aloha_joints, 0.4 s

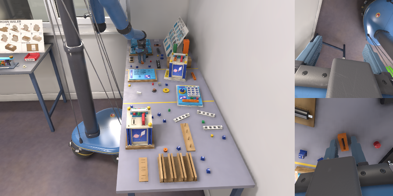R joints -50 28 40 0 -68 -53, 390 157 14, 0 0 -100, 97 23 0, 32. L joints 90 -8 121 0 -113 -90, 80 510 193, 0 0 -100, 0 -100 0, 94. Torso joints 815. Base. Camera -50 -1412 846, 24 76 -60, 95 -30 0
[1.573, -0.141, 2.108, 0.001, -1.964, -1.572, 1.00, -0.878, 0.496, 0.690, -0.002, -1.190, -0.926, 0.34, 0.815, 0.000, 0.000, 0.000]

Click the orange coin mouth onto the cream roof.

[1.572, -0.140, 2.107, 0.001, -1.964, -1.571, 1.00, -0.882, 0.508, 0.651, -0.007, -1.159, -0.920, 0.01, 0.815, 0.000, 0.000, 0.000]
